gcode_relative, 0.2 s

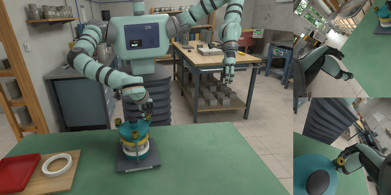R 427 -49 176, 0 0 -100, -77 63 0, 22, tips 12 23 104, 20 57 105, 5 58 105. L 416 308 303, 0 0 -100, -94 33 0, 55, tips 13 -5 105, 20 -73 106, 5 -73 105. Base. Camera 1092 -128 574, -90 11 -42, 15 99 -7

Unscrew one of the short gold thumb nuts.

T1 G91 G1 X-0.3 Y0.4 Z0.6 A0.0 B0.3 C24.2 S7.2
T1 M100 (thumb) 0.6 1.2 -0.1
T2 G91 G1 X0.0 Y0.7 Z-0.1 A0.0 B0.0 C0.0 S56.1
